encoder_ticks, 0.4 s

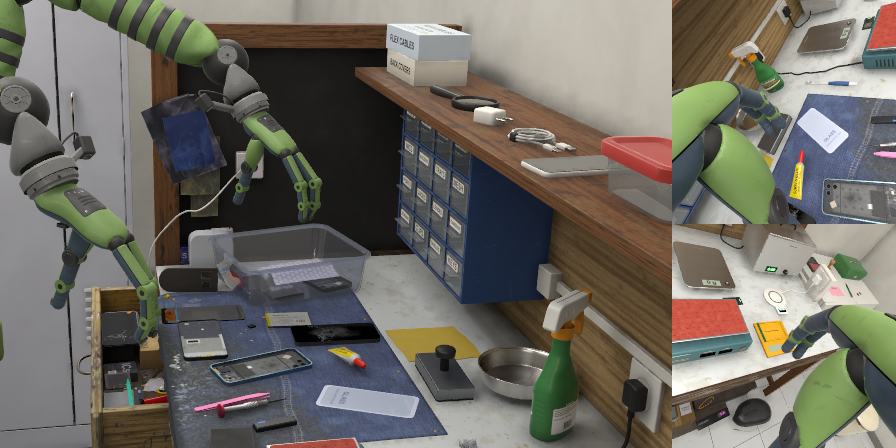R joints -39 26 -6 98 -49 44 60, 613 11 305, 0 0 -100, 100 0 0, 118, tips 15 -28 141, 23 110 144, 6 110 144. L joints 33 -4 -2 110 12 34 -49, 478 541 286, 0 0 -100, -100 0 0, 118, tips 15 27 141, 23 -110 144, 6 -110 144. Torso joints 472. Camera 1387 -748 759, -49 81 -30, 85 53 3
1600,2344,1976,3162,1487,2547,2736,118,15,-28,141,23,110,144,6,110,144,2425,1998,2027,3300,2187,2435,1486,118,15,27,141,23,-110,144,6,-110,144,472

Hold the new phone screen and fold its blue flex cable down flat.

1600,2345,1977,3160,1488,2548,2735,105,70,21,138,25,135,134,6,132,141,2425,1999,2027,3299,2187,2436,1486,118,15,27,141,23,-110,144,6,-110,144,472
